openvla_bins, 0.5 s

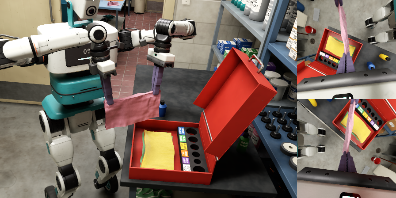R -148 8 1010, 10 88 46, 51 35 -79, 2. L 27 -32 1105, -15 93 32, -51 -35 78, 2. Base. Camera 780, 9 -86 -51

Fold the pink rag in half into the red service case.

128 128 128 128 128 128 3 128 128 128 128 128 128 4 128 128 188
